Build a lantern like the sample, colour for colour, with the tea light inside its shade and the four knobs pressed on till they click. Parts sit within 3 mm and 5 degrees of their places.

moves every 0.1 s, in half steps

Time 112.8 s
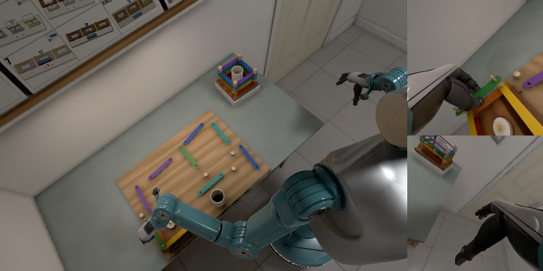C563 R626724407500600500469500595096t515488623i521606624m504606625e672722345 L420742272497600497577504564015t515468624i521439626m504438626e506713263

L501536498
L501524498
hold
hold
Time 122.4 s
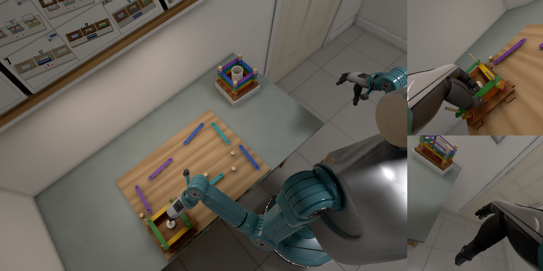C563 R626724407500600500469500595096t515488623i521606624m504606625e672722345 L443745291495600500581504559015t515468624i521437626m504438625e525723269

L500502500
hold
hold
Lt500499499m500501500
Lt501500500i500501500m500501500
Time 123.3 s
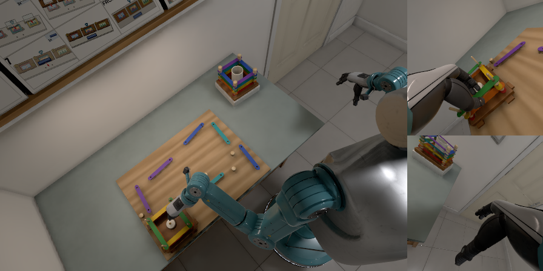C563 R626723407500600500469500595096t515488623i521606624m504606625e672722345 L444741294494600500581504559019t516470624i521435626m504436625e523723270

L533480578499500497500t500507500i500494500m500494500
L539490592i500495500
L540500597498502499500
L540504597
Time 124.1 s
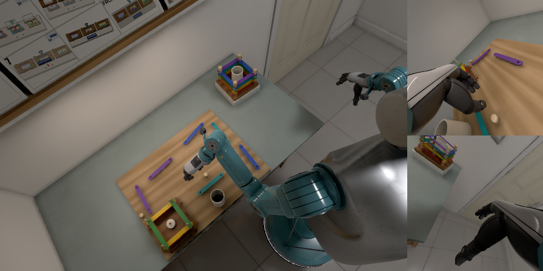C563 R626724407500600500469500595096t515488623i521606624m504606625e672722345 L461740333496600499582504558032t516476624i521429626m504430625e526724297

L539516594t499500500
L539516594500502500500
L540516597
L541518595501502498500
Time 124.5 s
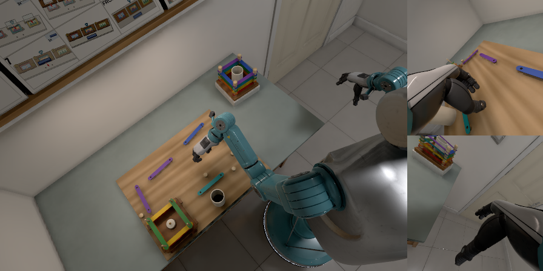C563 R626724407500600500469500595096t515488623i521606624m504606625e672722345 L469743354496600498582504557032t515476624i521429626m504430625e530721311

L539520594
L539520594e504472557
L539522594500502500500e493470555
L538524589e489466555
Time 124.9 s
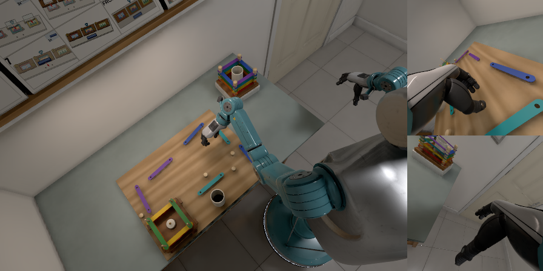C563 R626724407500600500469500595096t515488623i521606624m504606625e672722345 L478748375496600498583504556032t515476624i521429626m504430625e531715324

L533524578e489464550
L527522565501502498500e489466543
L520518544e492474531
L511514526e494484517
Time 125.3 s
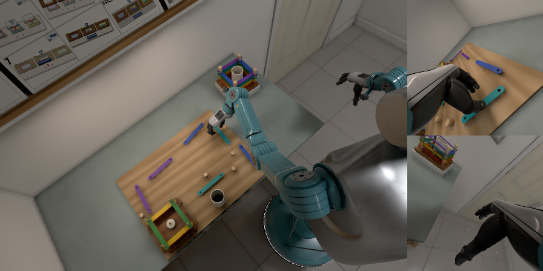C563 R626724407500600500469500595096t515488623i521606624m504606625e672722345 L484753389496600497583505556032t515476624i521429626m504430625e529708334

L505508510
hold
hold
hold
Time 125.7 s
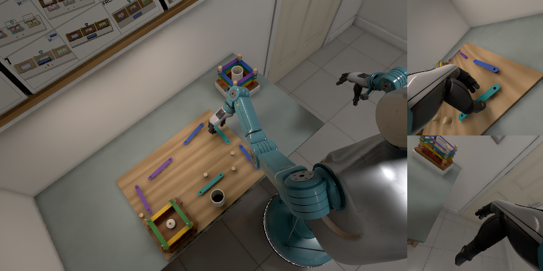C563 R626724407500600500469500595096t515488623i521606624m504606625e672722345 L485754390497600498583504556032t515476624i521429626m504430625e529707335

hold
L507516490t500499500i500502500
L513530480t501496499i500504499m500501499
L511528483t500498500i500503500m500502500
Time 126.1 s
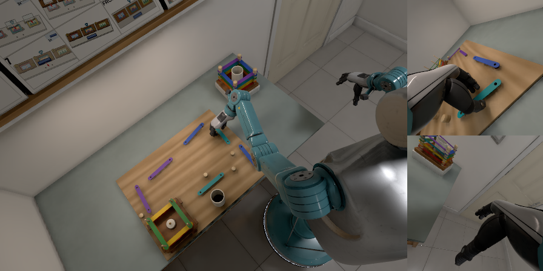C563 R626724407500600500469500595096t515488623i521606624m504606625e672722345 L486758387497600498583504556028t515474624i521432625m504430625e530709332

L504518493t500498500i500502500m500501500
Lt500498500i500501500
Lt500501500
Lt500498500i500503500m500501500
Lt500500501i501500500m500502500
Lt500498500i500501500m500501500
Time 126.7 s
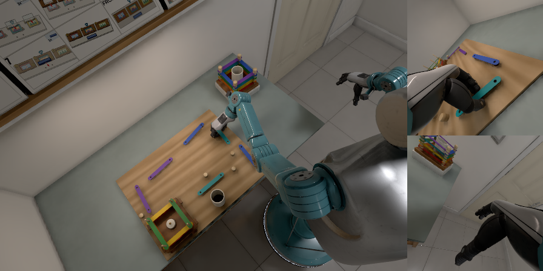C563 R626724407500600500469500595096t515488623i521606624m504606625e672722345 L486759387497600498583504555025t515473624i521434625m504432625e530710332

Lt500499500i500502500m500501500
Lt500495500i500505500m500504500
Li500505500
Lt500496500i500505500m500504500
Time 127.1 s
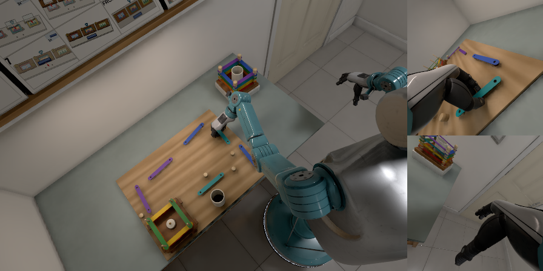C563 R626724407500600500469500595096t515488623i521606624m504606625e672722345 L486759387497600498583504555017t515469625i521438626m504436625e530710332

Lt499500500i500501500m500504500
Lt500501500m500504501
Lt500496499i500503499m500499500
Lt501494498i500504499
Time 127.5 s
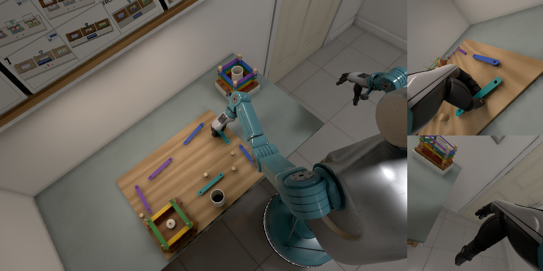C563 R626724407500600500469500595096t515488623i521606624m504606625e672722345 L486759387497600498583504555016t515469625i521439626m504438626e530710332

Lm500499499
Lt501495499m500501499
Li499505499
L497490493500502500500m500501500
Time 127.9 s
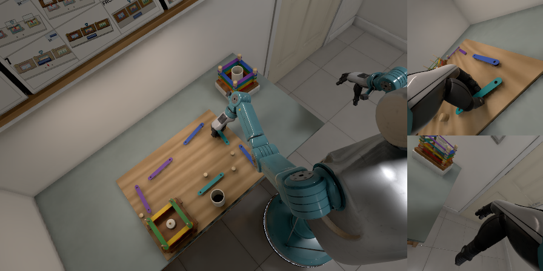C563 R626724407500600500469500595096t515488623i521606624m504606625e672722345 L486759387497600498583504555015t515468624i521439626m504437625e530710332

L493480481500506500500
L482474458500514500500
L474472433500522500500
L469470416498530499500
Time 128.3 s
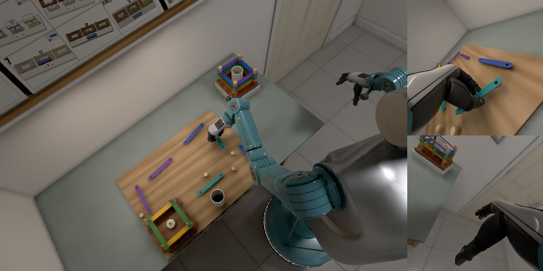C563 R626724407500600500469500595096t515488623i521606624m504606625e672722345 L482753376497600499590503544015t515469624i521440626m504437625e528716321

L465468406498534499500
L463468402500536500500
L463468402500536500500e462516382
L463468402500534500500e462504382
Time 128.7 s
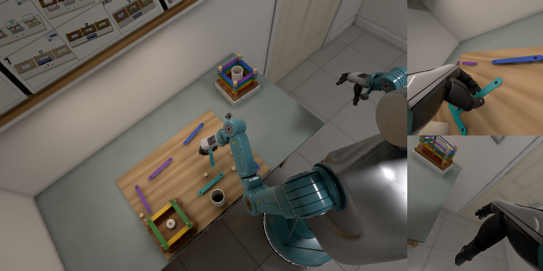C563 R626724407500600500469500595096t515488623i521606624m504606625e672722345 L474746355497600500598503519015t515469624i521440626m504437625e522723296

L463470402500534500500
L464472401498536499500
L464472401497536501500
L461472401499534502500
